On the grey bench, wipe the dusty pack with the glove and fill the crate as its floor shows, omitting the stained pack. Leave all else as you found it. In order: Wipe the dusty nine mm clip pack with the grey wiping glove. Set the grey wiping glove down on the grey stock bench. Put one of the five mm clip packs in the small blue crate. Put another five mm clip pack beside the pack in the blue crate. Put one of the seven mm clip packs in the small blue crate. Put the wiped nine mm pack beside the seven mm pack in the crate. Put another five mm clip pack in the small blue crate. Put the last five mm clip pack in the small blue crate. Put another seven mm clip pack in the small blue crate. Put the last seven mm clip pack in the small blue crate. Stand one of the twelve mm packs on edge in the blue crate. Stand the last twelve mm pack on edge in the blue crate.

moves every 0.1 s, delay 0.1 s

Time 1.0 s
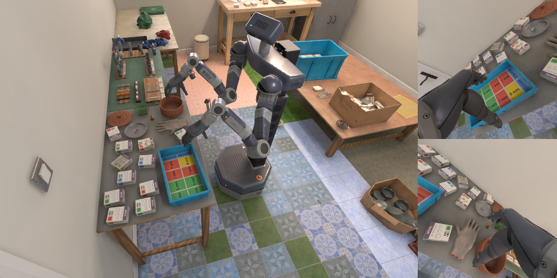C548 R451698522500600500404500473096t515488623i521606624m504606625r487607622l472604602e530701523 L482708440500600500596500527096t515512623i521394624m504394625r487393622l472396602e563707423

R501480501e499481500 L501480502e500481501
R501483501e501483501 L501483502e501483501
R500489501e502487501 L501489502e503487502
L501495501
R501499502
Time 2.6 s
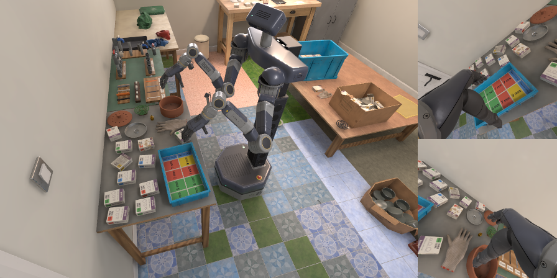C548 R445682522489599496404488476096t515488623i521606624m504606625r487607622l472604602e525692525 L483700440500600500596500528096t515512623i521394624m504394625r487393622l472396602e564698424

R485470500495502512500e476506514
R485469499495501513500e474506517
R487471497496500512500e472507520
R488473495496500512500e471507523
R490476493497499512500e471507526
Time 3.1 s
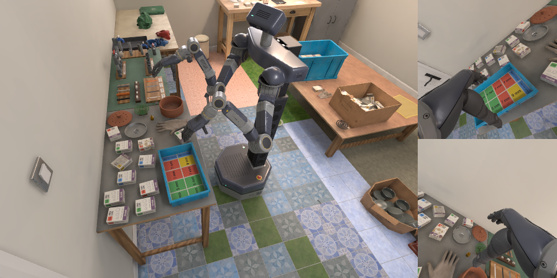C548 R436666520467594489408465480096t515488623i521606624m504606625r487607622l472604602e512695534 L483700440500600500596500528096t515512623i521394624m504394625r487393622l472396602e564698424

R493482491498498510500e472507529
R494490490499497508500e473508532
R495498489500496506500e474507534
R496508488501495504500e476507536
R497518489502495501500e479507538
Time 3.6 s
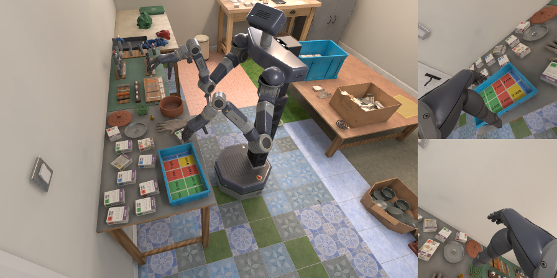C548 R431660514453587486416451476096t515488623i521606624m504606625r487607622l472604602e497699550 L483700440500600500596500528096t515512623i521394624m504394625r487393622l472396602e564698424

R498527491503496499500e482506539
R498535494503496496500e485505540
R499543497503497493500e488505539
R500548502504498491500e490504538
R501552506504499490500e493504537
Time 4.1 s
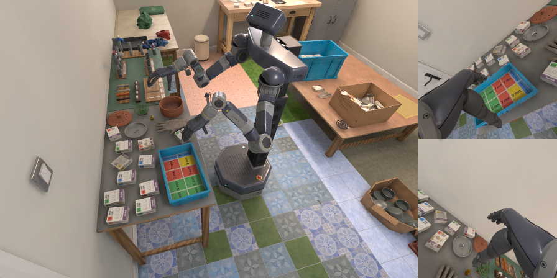C548 R430679510460591489415459467096t515488623i521606624m504606625r487607622l472604602e488702571 L483700440500600500596500528096t515512623i521394624m504394625r487393622l472396602e564698424

R502554510504500488500e496503535
R504553513504501487500e498503532
R506551516503502488500e499502530
R507548517503503488500e500502527
R507543517502503488500e501501523
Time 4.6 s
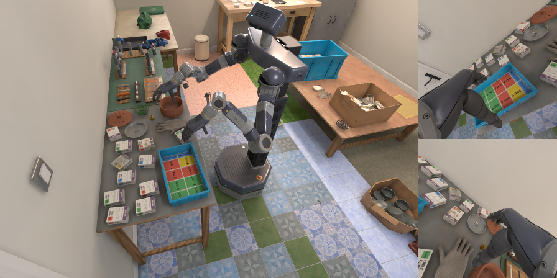C548 R433709516481598496408481467096t515488623i521606624m504606625r487607622l472604602e487704590 L483700440500600500596500528096t515512623i521394624m504394625r487393622l472396602e564698424

R508537516502503489500e502501519
R508531515502503491500e502500516
R507525513502502493500e502500513
R506518510501502495500e501500509
R504510506e500500505
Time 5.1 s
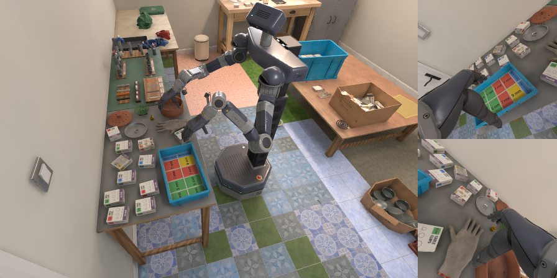C548 R437727524498600500404498472096t515488623i521606624m504606625r487607622l472604602e488704600 L483700440500600500596500528096t515512623i521394624m504394625r487393622l472396602e564698424

R502503503500500499500
hold
hold
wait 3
R502499501
hold
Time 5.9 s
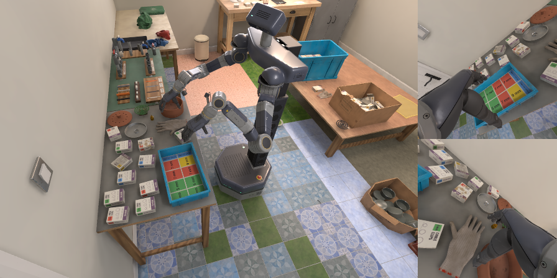C548 R438729525500600500404500472096t515488623i521606624m504606625r487607622l472604602e488705602 L483700440500600500596500528096t515512623i521394624m504394625r487393622l472396602e564698424

R501499502
hold
hold
R501507500t500505501i500495501m500494500r500494500l500496502 L506499494501499501500
R501517500t500512501i500488501m500488500r500488500l500491505 L512500486502497502500
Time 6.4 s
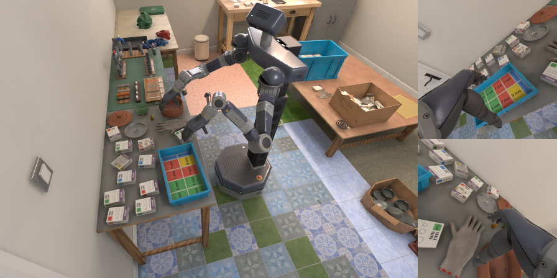C548 R438729525500600500404500472096t515488623i521605624m504606625r487606622l472604602e488705602 L483700440500600500596500528096t515512623i521394624m504394625r487393622l472396602e564698424

R501525501t500512501i500487501m500488500r500488500 L518500477503495503500
R501529501500501500500t500513500i500489500m500488500r500488500l501494503 L522500471503494504500
R501532501t500503500i500499500m500499500r500494500l501495502 L526500466504493505500
R501533501t500515500i500493500m500496500r500494500l501493502e510511501 L527500463505492505500e529511506
R501532501t500504500i500496500m500495500r500496500l500496501e509509502 L526500465505492504500
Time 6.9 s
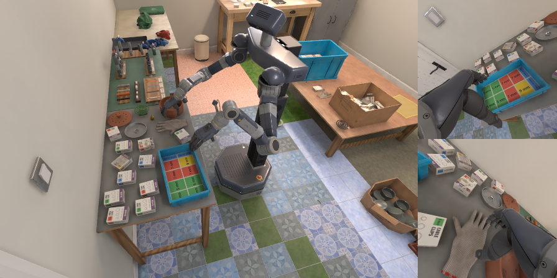C548 R438744525500600500404500473073t515504624i521591626m504592625r488590622l473593608e493711603 L493700424493599507592504538096t515512623i521394624m504394625r487393622l472396602e576704425

R501529501m500495500l500497501 L522500471503493504500
R500524501t500502500i500499500m500499500 L517500479502495503500
R500517501t500499500m500498500 L512499485502497502500
R501509501l500499500 L506499493
L502499499
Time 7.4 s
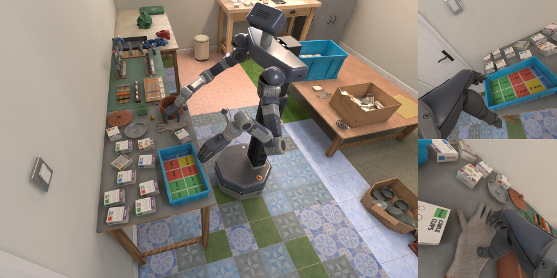C548 R438757524500600500404500473061t515510625i521586626m504587625r488586622l473589609e497716603 L502701411486598512588507547096t515512623i521394624m504394625r487393622l472396602e585707428

hold
hold
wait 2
L501499503
L501498503
hold
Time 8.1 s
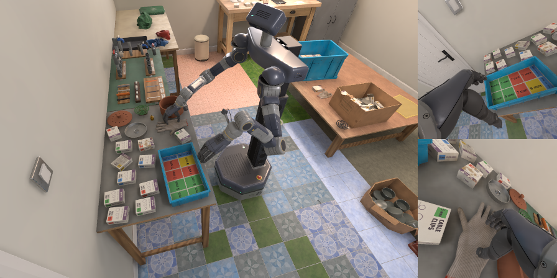C548 R438757524500600500404500473062t515509624i521586626m504586625r488586622l473588609e498716603 L502701411486598512588507547096t515512623i521394624m504394625r487393622l472396602e586708428

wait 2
R500501502
R500503502
R500505501500501500500
R500505501
R501505501
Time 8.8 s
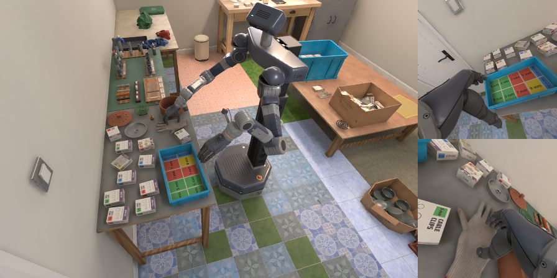C548 R438759525500600500404500474062t515509624i521586626m504586625r488586622l473588609e498716603 L502700411486598512588507547096t515512623i521394624m504394625r487393622l472396602e586707428

R501505501500501500500
R501505501
R500505501
R500505501
R501505501
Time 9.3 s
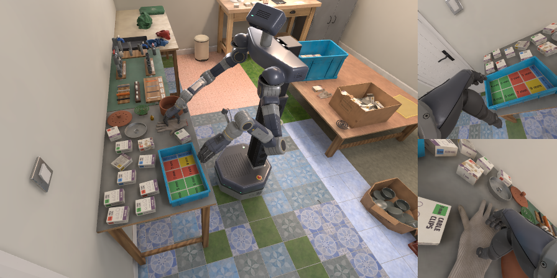C548 R438762525500600500403500475062t515509624i521586626m504585625r488586622l473588609e499717602 L502700411486598512588507547096t515512623i521394624m504394625r487393622l472396602e586707428

R500500501
R501499501m500501500
hold
hold
hold
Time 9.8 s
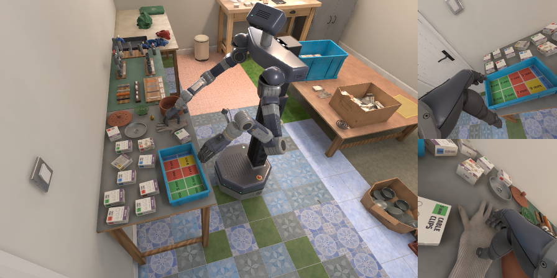C548 R438762525500600500403500475062t515508624i521585626m504585625r488586622l473588609e499717602 L502700411486598512588506547096t515512623i521394624m504394625r487393622l472396602e585707428

hold
Rr500499500l500499500
Rt500505500i500496500m500495501r500495500l500495500
R501501501m500495500l500495500
Ri500496500m500495500r500495500l500495500
R501502501t500504500i500495500m500495500r500495500l500495500
Rt500504500m500495500r500495500l500495500
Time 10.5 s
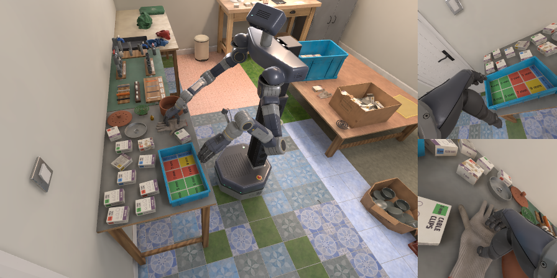C548 R438762524500600500403500475055t515512624i521582626m504581625r488581622l473582609e499717602 L502700411486598512588507547096t515512623i521394624m504394625r487393622l472396602e585707428

Rt500504500i500495500m500495500r500495500l500495500
Rt500504500i500495500m500495500r500495500l500495500
Rt500505500i500495500m500495500r500495500l500495500
Ri500494500m500495500r500495500l500495500
Rt500505500i500494500m500495500r500495500l500495500
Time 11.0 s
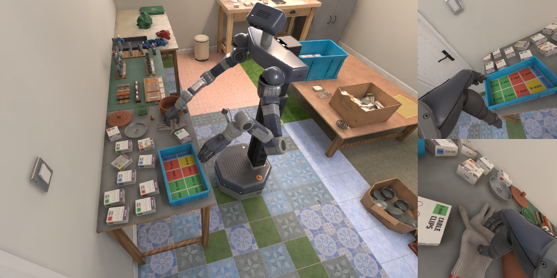C548 R438762524500600500403500475045t515516625i521576626m504574625r488574622l473574609e499717602 L502700411486598512588507547096t515512623i521394624m504394625r487393622l472396602e585707428

Rt500505500i500494500m500495500r500495500l500495500
Rt500505500i500494500m500495500r500495500l500495500
Rt500506500i500494500m500496501r500495500l500495500
Rt500506500i500493500m500496501r500495500l500495500
Rt500506500i500493500m500495500r500494500l500495500
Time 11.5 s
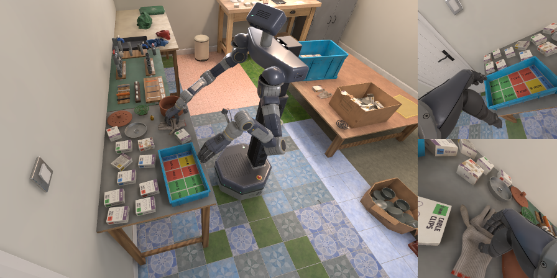C548 R438762524500600500403500475031t515521625i521568626m504567625r488566622l472566609e499717602 L502700411486598512588507547096t515512623i521394624m504394625r487393622l472396602e585707428

Rt500507500i500493500m500494500r500494500l500495500
Rt500507500i500493500m500494500r500494500l500495500
Rt500507499i500492499m500495500r500494500l500495500
Rt500508499i500492499m500495500r500494500l500495500
Ri500493500m500495500r500494499l500495500
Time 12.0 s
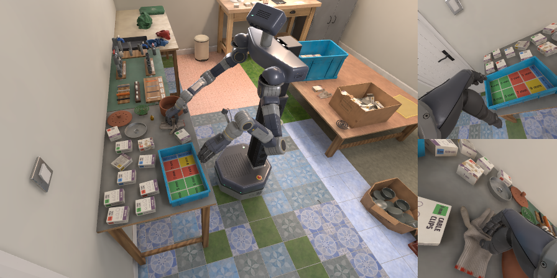C548 R438762524500600500403500475014t515529625i521558626m504558625r488557622l472558609e499717602 L502700411486598512588507547096t515512623i521394624m504394625r487393622l472396602e585707428

Rt500506500i500494500m500495500r500494499l500495500
Rt500504500i500492498m500494500r500494500l500495500
R501502502t500502499m500494499r500495500l500495500
Ri500496499m500493499
Rt501514497i499493498m500497498
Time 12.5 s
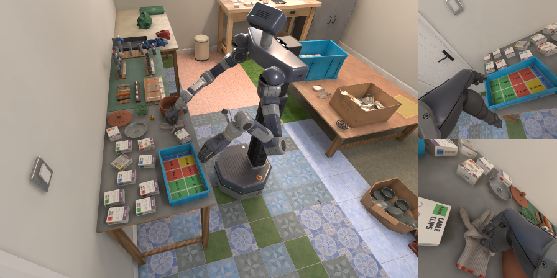C548 R438762524500600500403500475007t515530625i521552626m504553626r487549622l472551609e499717602 L502700411486598512588507547096t515512623i521394624m504394625r487393622l472396602e585707428

Rt503528491i498486494m501494496
Rt505540483i498480490m501491494
Rt505541480i498477489m501489494
hold
hold
hold
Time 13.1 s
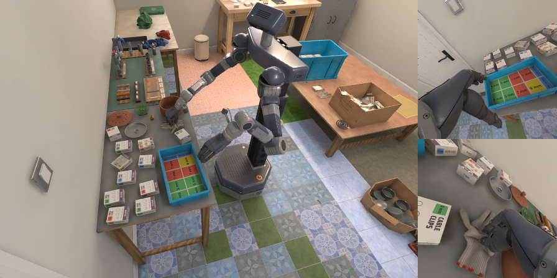C548 R438762525500600500403500475004t515533625i522552626m505552626r487547622l472549609e499717602 L502700411486598512588507547096t515512623i521394624m504394625r487393622l472396602e585707428

Rt505539481
Rm500488494
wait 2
R501492501
R501480501
R500465501t505539481
R500455501
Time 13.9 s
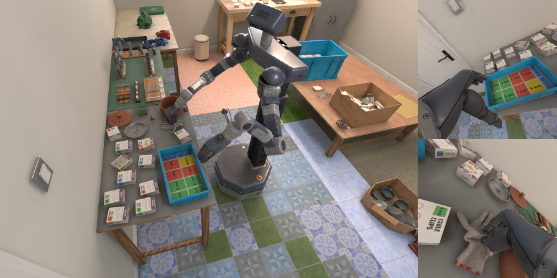C548 R438758525500600500403500475003t515534625i522552626m505553626r487547622l472549609e498717602 L502700411486598512588506547096t515512623i521394624m504394625r487393622l472396602e585707428

R501450501e483481499
R501451501e482479498
R500460501e486482497
R501471501e490487497
R501484501
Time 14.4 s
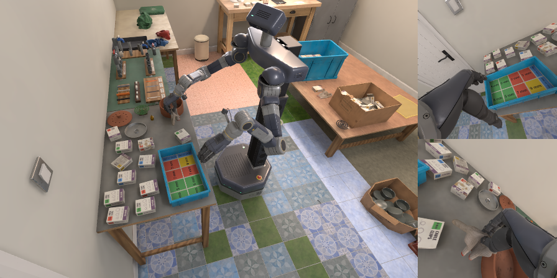C548 R438734525500600500403500475003t515534625i522553626m505553626r487547622l472549609e490708602 L502700411486598512588507547096t515512623i521394624m504394625r487393622l472396602e586707428

hold
hold
hold
hold
hold
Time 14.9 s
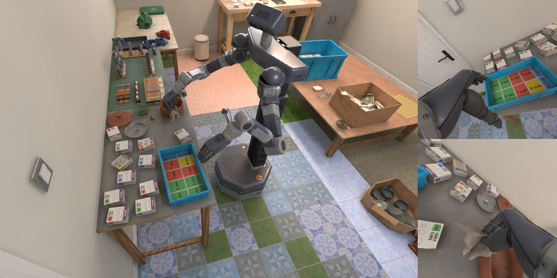C548 R438730525500600500403500475003t515534625i522553626m505553626r487547622l472549609e489706601 L502700411486598512588507547096t515512623i521394624m504394625r487393622l472396602e585707428

R500500502
hold
R501500501
R501500501
hold
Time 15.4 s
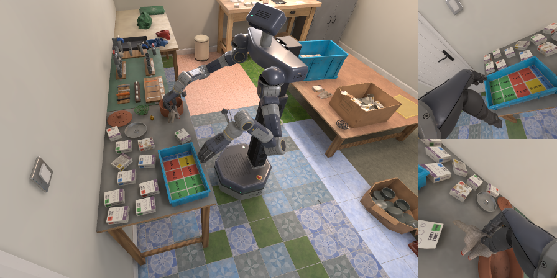C548 R438730525500600500403500475003t515534625i522553626m505553626r487547622l472549609e489706601 L502700411486598512588507547096t515512623i521394624m504394625r487393622l472396602e586707428

hold
hold
B504501505
B513503514
B523505526
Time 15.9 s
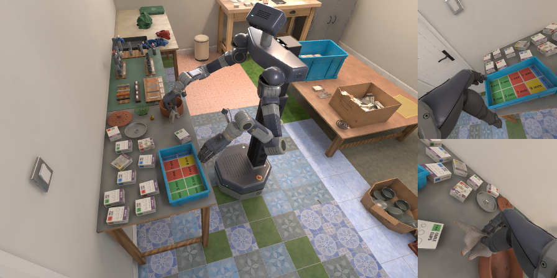C548 R437730524500600500403500474003t515534625i522553626m505553626r487547622l472549609e488706600 L502700411486598512588507547096t515512623i521394624m504394625r487393622l472396602e586707428

B532507536
B540509544
B546511550
B550512555
B552513558
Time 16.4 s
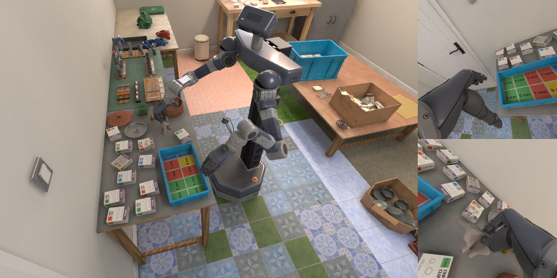C548 R425731494500600500408500461003t515535625i522553626m505553626r487547622l472549609e465706577 L506700391485598510580506559096t515512623i521394624m504394625r487393622l472396602e586707419

B553513559
B551513557
B547511553
B542510547
B535508539
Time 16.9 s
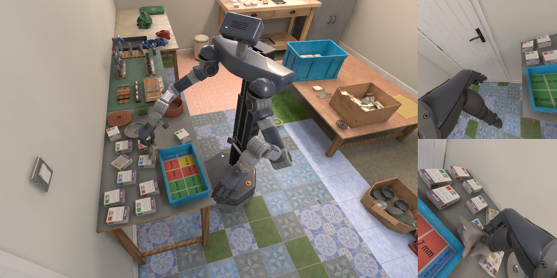C548 R416731444500600501419501442003t516535625i522553627m505552626r487547622l472549609e437706535 L516701361483598507565506575096t515512623i521394624m504394625r487393622l472396602e589707407

B527506530
B518504520
B508502509
Ri496475488
Rm500488494
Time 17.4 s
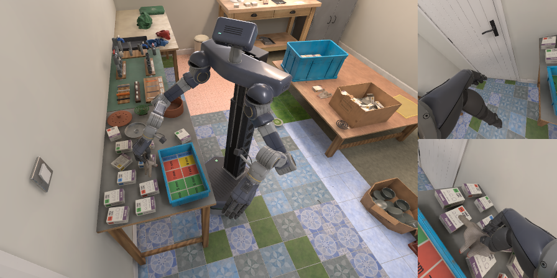C548 R416731421500600501425501434002t517535625i522553627m505552626r487547622l472549609e427706513 L524701349482598505558506582096t515512623i521394624m504394625r487393622l472396602e591708402

hold
hold
hold
Rt504539481m502488494
hold
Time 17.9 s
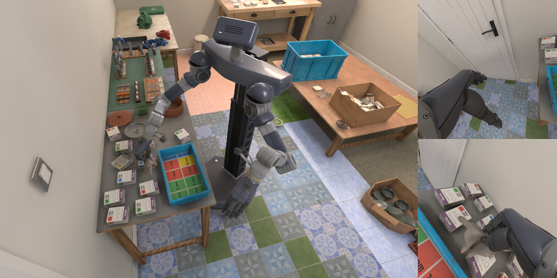C548 R416731422500600501425500434002t516535625i522553627m503552626r487547622l472549609e428706514 L524700349482598505558506581096t515512623i521394624m504394625r487393622l472396602e591707402

hold
hold
hold
R492501504
R482503507
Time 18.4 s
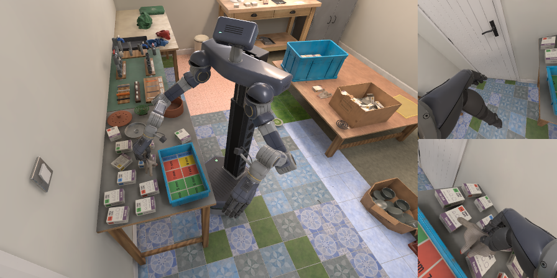C548 R416730422500600500425500434002t517536625i522553627m503552626r487547622l472549609e428706514 L524700349482598505558507581096t515512623i521394624m504394625r487393622l472396602e591707402

R471505511499499501500
R463506515
R457507517499499502500
R453507518e495497517
R451508518499500502500e494494515
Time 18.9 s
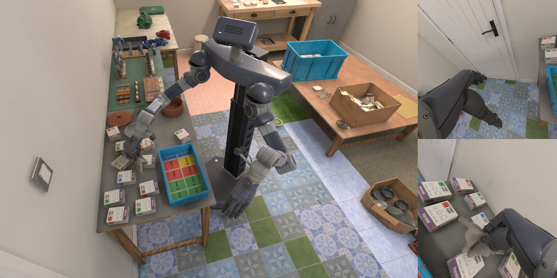C548 R399733428498600500426499433001t517536625i522553627m503552626r488547622l472549609e427707521 L524700349482598505558507581096t515512623i521394624m504394625r487393622l472396602e591707402

R451509518499500502500
R455514517499499502500
R461519515m502487493
R473527511
R484532507500500501500
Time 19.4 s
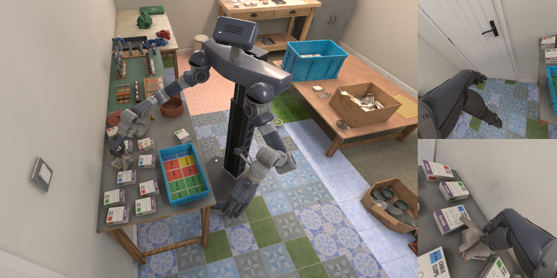C548 R374741437496600499427496432001t517536625i523554627m504552627r487547622l472549609e425706527 L524700349482598505558507581096t515512623i521394624m504394625r487393622l472396602e591707402

R493528503
R499520501
R501511501
hold
hold
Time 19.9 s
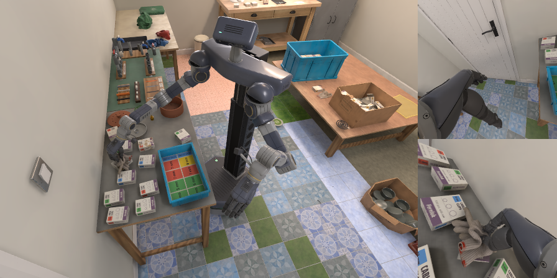C548 R369752439495600498427495432001t518536625i523553627m507552627r487547622l472549609e428709527 L524700350482598505558507581096t515512623i521394624m504394625r487393622l472396602e591707402

hold
hold
R481505494
R466505490e488479475
R481505505
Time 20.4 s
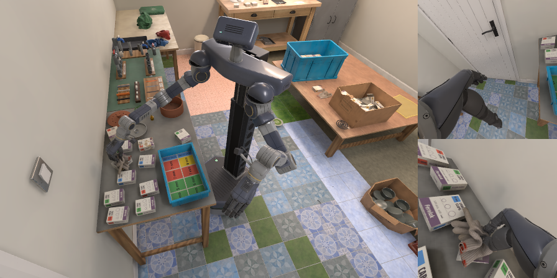C548 R366752438495600498427495432002t518536625i523553627m507552627r488547622l472549609e426707524 L524700350482598505558507581096t515512623i521394624m504394625r487393622l472396602e591707402

R507505526
R520505539
R523505539
R517505524
R508505505
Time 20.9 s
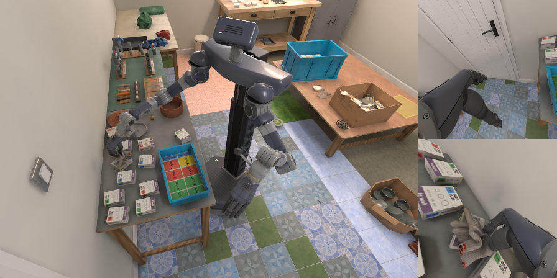C548 R367752448494600498427494432001t518536625i523554627m507552627r488547622l472549609e429712534 L524700350482598505558507581096t515512623i521394624m504394625r487393622l472396602e591707402

R495505485e492491486
R485505471e486482471
R479505465 L499500500
R481504467
R493504477
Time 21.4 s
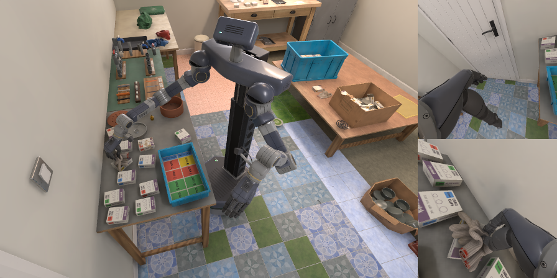C548 R363752440495600499427495432001t518536625i523553627m507552627r488547622l472549609e425706525 L524700350482598505558507581096t515512623i521394624m504394625r487393622l472396602e591707402

R505504491
R515504512
R522505530
R524505538e512521540
R523505536
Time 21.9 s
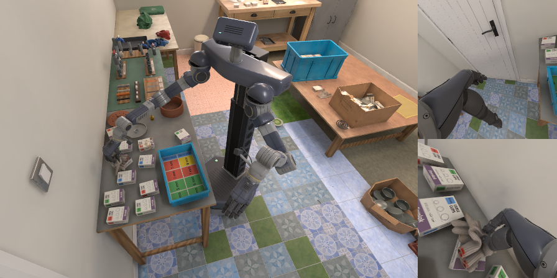C548 R366752439494600498427495432001t518536625i523554627m507552627r488547622l472549609e426708526 L524700349482598505558506581096t515512623i521394624m504394625r487393622l472396602e591707402

R518505521
R511505503
R498505485
R486505471
R480505465
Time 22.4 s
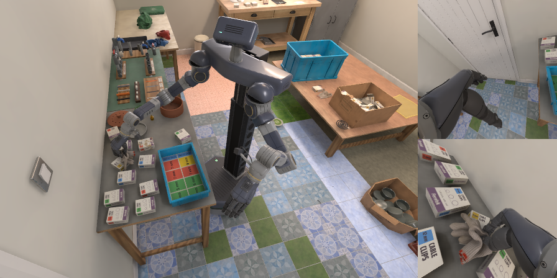C548 R372752445495600498427495432001t518536625i523553627m507552627r488547622l472549609e429712533 L524700350482598505558507581096t515512623i521394624m504394625r487393622l472396602e591707402

R481504466
R492504477
R505504492
R516504512e503510517
R522505529e507518533
